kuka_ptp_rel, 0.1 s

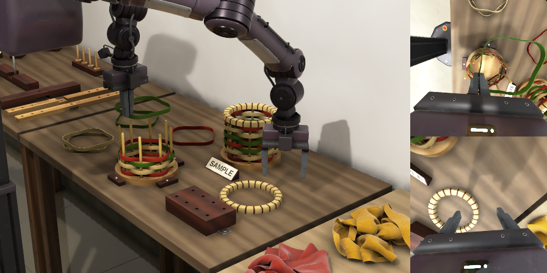R joints 73 38 -114 57 -53 6 70, 540 -340 70, 0 0 -100, 71 -71 0, 84. L joints 82 16 -111 113 -71 -16 98, 312 24 178, 0 0 -100, 100 4 0, 2. Torso joints 900. Base. Camera -565 -1444 821, 56 73 -39, 79 -61 -1

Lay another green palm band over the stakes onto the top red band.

R: PTP_REL {A1 0.04, A2 0.00, A3 0.01, A4 0.05, A5 -0.05, A6 -0.03, A7 0.03}
L: PTP_REL {A1 0.67, A2 -4.17, A3 -0.90, A4 -1.23, A5 0.79, A6 0.86, A7 2.92}
L: GRIP(0.0)
